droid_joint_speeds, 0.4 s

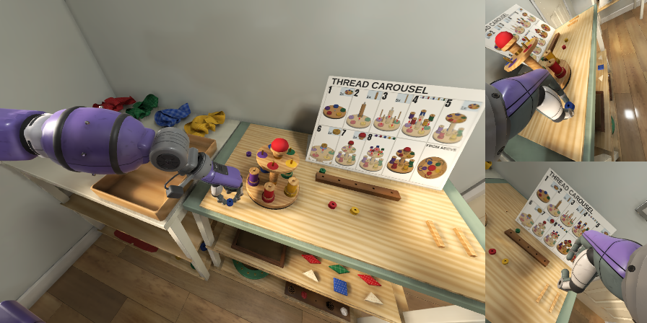R joints 102 72 -44 105 -102 83 -161, 534 -345 231, 0 0 -100, 99 17 0, 12, tips 17 28 106, 18 66 108, 6 43 74, -10 40 66. L joints 129 69 -115 128 76 -36 5, 426 151 37, 1 0 -100, -54 84 0, 7, tips 15 -32 124, 16 -62 126, 6 -44 69, -10 -40 60. Torso joints 331. Base. Head 20 43. Camera 190 28 437, 69 24 -68, 33 -94 0

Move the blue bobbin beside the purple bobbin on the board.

[-0.01, 0.00, 0.00, 0.00, 0.00, -0.01, 0.00, 0.87, 0.000, 0.000, 0.000, 0.000, 0.000, 0.000, 0.000, 0.000, 0.000, 0.000, 0.000, 0.000, 0.27, -0.14, 0.13, -0.39, 0.50, -0.21, -0.11, 1.00, 0.000, 0.000, 0.000, 0.000, 0.000, 0.000, 0.000, 0.000, -0.008, 0.000, -0.001, -0.003, 0.001, 0.000, 0.000, 0.000, 0.00, 0.00]
